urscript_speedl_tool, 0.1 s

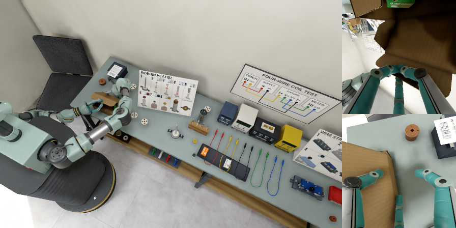R -365 1346 862, -45 85 26, 84 31 44, 80, tips 0 -48 147, 42 24 147, -41 24 146. L -422 1265 733, 88 -5 47, -39 46 79, 0, tips 0 3 146, 3 -5 145, -12 -6 147. Base. Camera 1442, 4 89 46, 100 -5 0

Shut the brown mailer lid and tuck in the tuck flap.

speedl(in_tool([0.001, 0.003, -0.001, 0.00, 0.05, 0.02]), a=5) # right
rq_move(112) # right
set_thumb([0.000, 0.000, 0.000]) # right
set_index([0.000, 0.000, 0.000]) # right
set_middle([0.000, 0.000, 0.000]) # right
speedl(in_tool([0.039, 0.017, -0.004, 0.07, -0.12, 0.09]), a=5) # left
rq_move(172) # left
set_thumb([0.000, 0.000, 0.000]) # left
set_index([0.000, 0.000, 0.000]) # left
set_middle([0.000, 0.000, 0.000]) # left
set_base([0.000, 0.000, 0.00])
